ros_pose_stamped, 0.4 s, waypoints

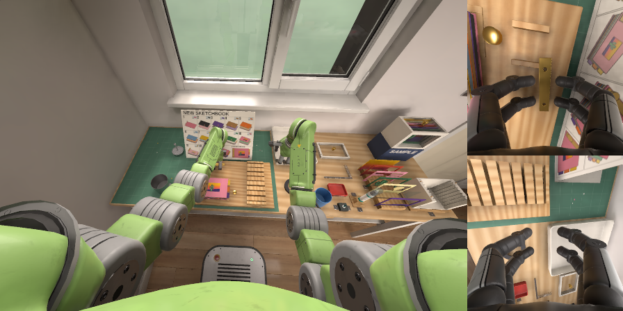R 574 -215 188, 25 4 -97, 97 -1 25, 39, tips 19 -28 147, 18 28 147, -18 28 147, -18 -28 147. L 608 129 25, -2 12 -99, 99 11 0, 28, tips 18 22 131, 18 -22 130, -18 -22 130, -18 22 131. Base. Head 2 55. Camera 107 2 834, 58 2 -82, 4 -100 0
right_pose: {position: {x: 0.5738, y: -0.2152, z: 0.1881}, orientation: {x: 0.704, y: 0.698, z: 0.106, w: 0.075}}
right_gripper: {position: 0.0395}
right_thumb: {thumb_x: 0.0186, thumb_y: -0.0278, thumb_z: 0.1467}
right_index: {index_x: 0.0184, index_y: 0.0277, index_z: 0.1470}
right_middle: {middle_x: -0.0184, middle_y: 0.0280, middle_z: 0.1466}
right_ring: {ring_x: -0.0184, ring_y: -0.0281, ring_z: 0.1468}
left_pose: {position: {x: 0.6078, y: 0.1287, z: 0.0246}, orientation: {x: -0.664, y: -0.745, z: -0.040, w: 0.047}}
left_gripper: {position: 0.0277}
left_thumb: {thumb_x: 0.0184, thumb_y: 0.0218, thumb_z: 0.1310}
left_index: {index_x: 0.0184, index_y: -0.0219, index_z: 0.1305}
left_middle: {middle_x: -0.0184, middle_y: -0.0219, middle_z: 0.1304}
left_ring: {ring_x: -0.0184, ring_y: 0.0223, ring_z: 0.1306}
base: {forward: 0.0000, left: 0.0000, turn_left: 0.000}
head: {pan: 0.042, tilt: 0.954}

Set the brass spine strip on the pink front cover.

right_pose: {position: {x: 0.5735, y: -0.2152, z: 0.1883}, orientation: {x: 0.704, y: 0.698, z: 0.106, w: 0.075}}
right_thumb: {thumb_x: 0.0186, thumb_y: -0.0279, thumb_z: 0.1467}
right_index: {index_x: 0.0184, index_y: 0.0278, index_z: 0.1470}
right_middle: {middle_x: -0.0184, middle_y: 0.0275, middle_z: 0.1468}
right_ring: {ring_x: -0.0184, ring_y: -0.0276, ring_z: 0.1470}
left_pose: {position: {x: 0.6074, y: 0.1290, z: 0.0185}, orientation: {x: -0.664, y: -0.745, z: -0.041, w: 0.045}}
left_gripper: {position: 0.0155}
left_thumb: {thumb_x: 0.0184, thumb_y: 0.0159, thumb_z: 0.1301}
left_index: {index_x: 0.0184, index_y: -0.0145, index_z: 0.1305}
left_middle: {middle_x: -0.0184, middle_y: -0.0146, middle_z: 0.1305}
left_ring: {ring_x: -0.0184, ring_y: 0.0149, ring_z: 0.1306}
base: {forward: 0.0000, left: 0.0001, turn_left: 0.000}
